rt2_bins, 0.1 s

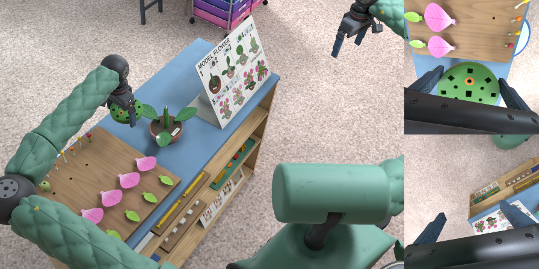R 494 -652 429, 0 0 -100, 0 100 0, 110. L 828 48 219, -1 0 -100, 98 17 0, 110. Camera -77 450 1293, 48 -42 -77, -60 -80 5

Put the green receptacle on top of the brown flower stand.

0 128 128 128 128 128 128 0 126 114 144 128 127 129 12
